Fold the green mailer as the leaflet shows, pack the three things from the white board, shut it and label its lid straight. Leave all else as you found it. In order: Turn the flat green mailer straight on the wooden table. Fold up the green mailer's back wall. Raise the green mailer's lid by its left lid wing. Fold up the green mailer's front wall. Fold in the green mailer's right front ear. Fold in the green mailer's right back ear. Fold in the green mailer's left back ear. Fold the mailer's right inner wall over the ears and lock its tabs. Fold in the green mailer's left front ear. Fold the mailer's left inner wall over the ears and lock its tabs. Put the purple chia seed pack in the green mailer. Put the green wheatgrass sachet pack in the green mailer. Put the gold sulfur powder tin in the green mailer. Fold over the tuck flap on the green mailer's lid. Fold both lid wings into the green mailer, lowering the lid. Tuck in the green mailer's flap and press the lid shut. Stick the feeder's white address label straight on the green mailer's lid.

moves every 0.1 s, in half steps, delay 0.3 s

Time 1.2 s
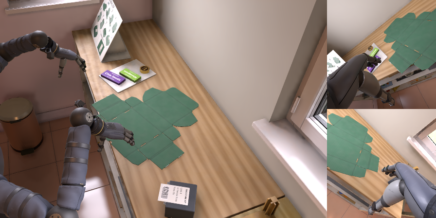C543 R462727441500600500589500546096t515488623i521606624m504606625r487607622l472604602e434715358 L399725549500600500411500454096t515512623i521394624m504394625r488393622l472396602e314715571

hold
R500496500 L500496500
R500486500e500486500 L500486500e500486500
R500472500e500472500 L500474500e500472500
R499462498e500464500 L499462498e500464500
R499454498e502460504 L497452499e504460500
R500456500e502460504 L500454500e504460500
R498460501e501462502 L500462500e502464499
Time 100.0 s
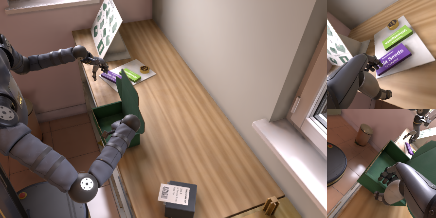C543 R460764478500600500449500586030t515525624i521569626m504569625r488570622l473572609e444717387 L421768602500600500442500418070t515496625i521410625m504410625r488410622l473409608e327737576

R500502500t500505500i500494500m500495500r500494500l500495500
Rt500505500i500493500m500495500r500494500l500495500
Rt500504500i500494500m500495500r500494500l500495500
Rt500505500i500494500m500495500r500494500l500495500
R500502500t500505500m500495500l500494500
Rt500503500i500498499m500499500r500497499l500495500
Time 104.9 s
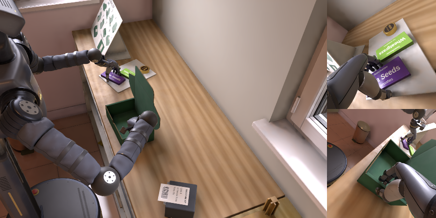C543 R477765485500600500449500586005t515536624i521556626m504556624r488554621l473554610e460717394 L437775609500600500445500417066t515494625i521413625m504413625r488413622l473412609e343739580

Lt500497500i500505500m500505500r500505500l500504500
Lt500497500i500505500m500505500r500505500l500504500
Lt500501500i499500500m500505500r500505500l500504500
Lt500497500i500501500m501500500r500501500l499504500
Lt500490500i500503500
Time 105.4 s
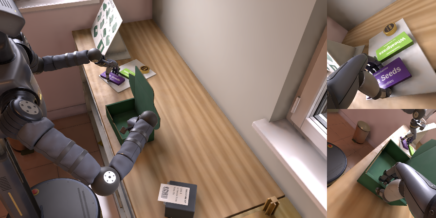C543 R477765485500600500449500586005t515536624i521556625m504556624r488554621l473553610e460717394 L437775609500600500445500417056t515491625i521421625m504420625r488420622l473419609e343739580

Rt500513496i499491497m501499500 Lt500484499i500506500m500500499r500501500
Lt500486499i500506499m500503499
L500498500t500487499i500509499m500505499l500502500
L500494500
Rt500512496i499492497 L500482500
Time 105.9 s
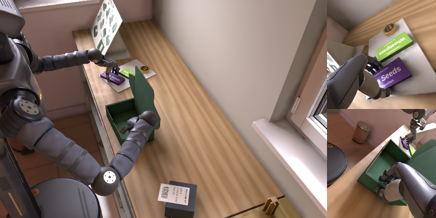C543 R477765485500600500449500586005t515536624i521556625m504556624r488554621l473553610e460717394 L437775609500600500445500417054t515490625i521421626m504420625r488421622l472423609e343739580

Rt500511496 L500468500
Rt500510497 L499458494500502500500
L499456483500508500500
L501456458500514500500
Rt500511497 L501456425500516500500
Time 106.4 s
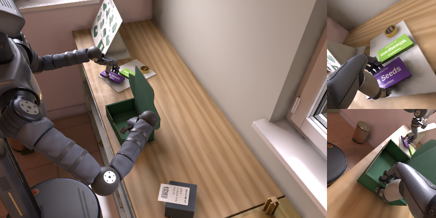C543 R477765485500600500449500586005t515536624i521556626m504556624r488554621l473553610e460717394 L437770608500600500444500417053t515490625i521422625m504421625r487421622l472425609e344738582

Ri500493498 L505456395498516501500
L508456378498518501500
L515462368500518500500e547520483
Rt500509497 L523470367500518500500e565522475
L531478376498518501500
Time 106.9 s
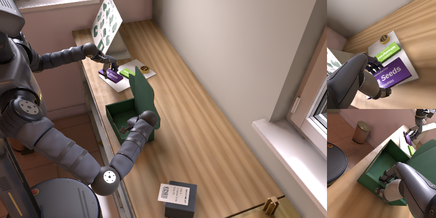C543 R477765485500600500449500586006t515536624i521556626m504556624r488554621l473553610e460717394 L437758589500600500434500425053t515490625i521422625m504421625r487421622l472425609e347739580

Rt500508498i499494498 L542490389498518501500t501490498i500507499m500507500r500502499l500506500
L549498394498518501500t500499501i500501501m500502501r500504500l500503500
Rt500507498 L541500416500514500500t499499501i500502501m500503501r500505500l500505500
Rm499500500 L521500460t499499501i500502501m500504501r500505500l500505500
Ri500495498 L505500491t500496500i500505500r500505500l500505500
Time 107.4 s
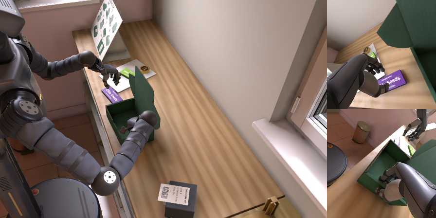C543 R477765485500600500449500586006t515535624i521556626m504556624r488554621l473553610e460717394 L446752556500600500422500437029t516474623i521432624m504428625r488424621l472428609e366745571

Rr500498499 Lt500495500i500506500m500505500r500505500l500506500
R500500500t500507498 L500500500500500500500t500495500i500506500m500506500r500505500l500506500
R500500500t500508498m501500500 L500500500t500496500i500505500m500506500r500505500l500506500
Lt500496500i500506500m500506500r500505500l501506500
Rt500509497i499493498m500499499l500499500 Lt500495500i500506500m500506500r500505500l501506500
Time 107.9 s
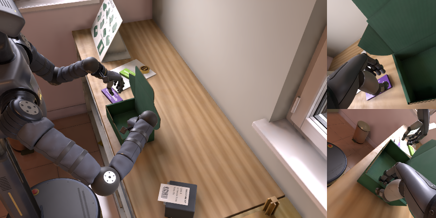C543 R477765485500600500449500586006t515535624i521556626m504556624r488554621l473553610e460717394 L450752548500600500419500441023t515472624i521436626m504433626r488431622l472435609e370746568

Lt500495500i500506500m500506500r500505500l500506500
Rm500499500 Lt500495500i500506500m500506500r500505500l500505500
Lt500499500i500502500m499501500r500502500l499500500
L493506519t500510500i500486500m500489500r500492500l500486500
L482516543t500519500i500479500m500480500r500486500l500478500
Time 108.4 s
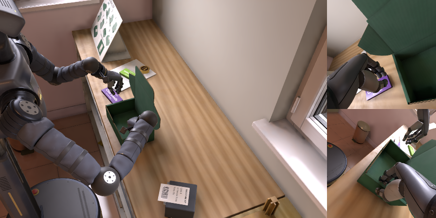C543 R477765485500600500449500586006t515535624i521556626m504556624r488554621l473553610e460717394 L450752548500600501419500441006t515465625i521445626m504442626r488439622l473444610e370746568

L476522553t500525500i500472499m500479500r500482500l500475500
L479524549t500524500i500475499m500479500r500479500l500475499
L483528541i500483499m500485500
L485532535m500489499r500488500l501492498
Rt501508498i500494498 L488534532l501498499
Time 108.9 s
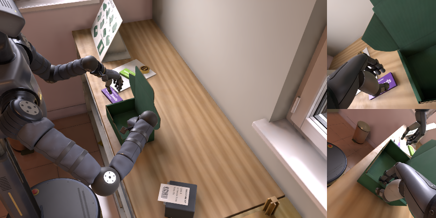C543 R477765485500600500449500586006t515535624i521556626m504556625r488554621l473552610e460717394 L446755555500600500419500441038t515480625i521428626m504427626r488428622l472425610e363745572

L489536529
L491540524
L493542519
Rt500508498 L496530511
Rt500507498i500495498
